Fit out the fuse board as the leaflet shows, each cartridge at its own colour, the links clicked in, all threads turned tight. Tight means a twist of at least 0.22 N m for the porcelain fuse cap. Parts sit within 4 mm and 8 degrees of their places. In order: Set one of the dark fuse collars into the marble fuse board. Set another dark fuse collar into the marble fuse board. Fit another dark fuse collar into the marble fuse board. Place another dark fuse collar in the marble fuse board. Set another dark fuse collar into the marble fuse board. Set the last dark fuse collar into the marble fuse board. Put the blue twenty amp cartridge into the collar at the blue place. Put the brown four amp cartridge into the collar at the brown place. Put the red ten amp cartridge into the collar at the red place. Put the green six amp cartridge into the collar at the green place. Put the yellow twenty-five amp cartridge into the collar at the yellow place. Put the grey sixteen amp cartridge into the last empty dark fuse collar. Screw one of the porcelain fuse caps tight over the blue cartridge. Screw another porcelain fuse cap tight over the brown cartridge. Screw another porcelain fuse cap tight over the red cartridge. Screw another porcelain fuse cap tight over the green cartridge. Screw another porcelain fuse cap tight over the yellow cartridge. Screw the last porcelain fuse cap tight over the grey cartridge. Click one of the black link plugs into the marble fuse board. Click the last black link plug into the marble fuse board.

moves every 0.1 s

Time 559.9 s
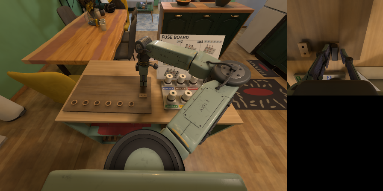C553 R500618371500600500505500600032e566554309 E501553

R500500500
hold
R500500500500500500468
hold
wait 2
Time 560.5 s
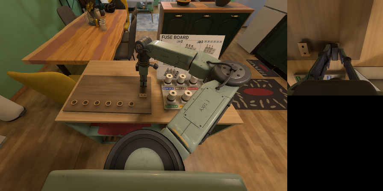C553 R501618371500600500505500600025e566554309 E501553

hold
hold
hold
hold
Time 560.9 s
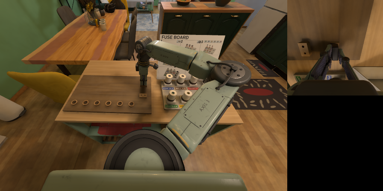C553 R501618371500600500505500600017e566554309 E501553

hold
hold
hold
hold
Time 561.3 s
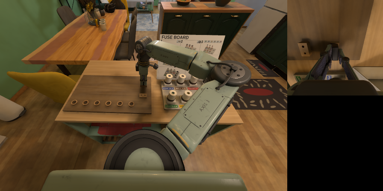C553 R501618371500600500505500600017e566554309 E501553

R500491500
R500479500
R501461500
R507449498
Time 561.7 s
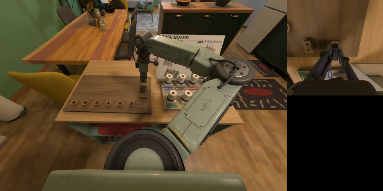C553 R501610371500600500505500600017e566550308 E501553

R524449493
R542458487e519488470
R557475482
R564488480
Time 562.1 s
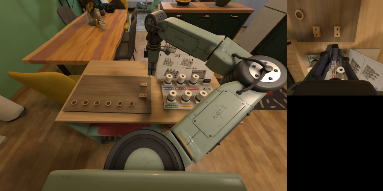C553 R516593366500600501505499600017e572544296 E501553

R566497479499499500500
R566500479
R567501479
R567501479
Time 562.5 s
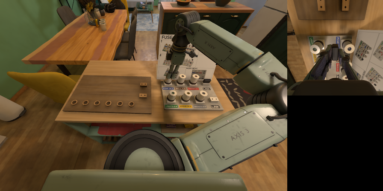C553 R543592357499600500504500600017e582547277 E501553

R567501479500499499500e514512462
R567500479
R566500480e505497465
R566500480e501489468
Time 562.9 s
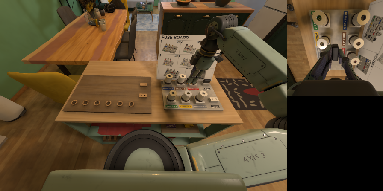C553 R571592349499600500503500600017e586550261 E501553

R566500479
R566502480500499499500
R563508481
R557515482
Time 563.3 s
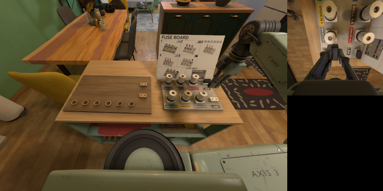C553 R597593340499600500502500600017e587550252 E501553

R543526486
R526532492
R511532498
R503525500
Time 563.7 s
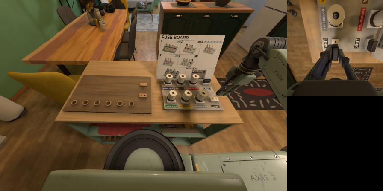C553 R610604336500600500502500600017e589556249 E501553

R500518501
R500511500
R499506500
hold
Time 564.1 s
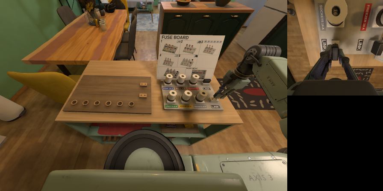C553 R610610336500600500502500600017e589559248 E501553

hold
R500500500
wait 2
R500502501
R500505502
R499507501
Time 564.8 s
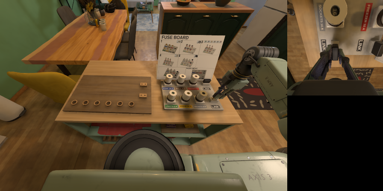C553 R610612336500600500502500600017e589559249 E501553

R500506500
R500505500
R500505500
R500504501
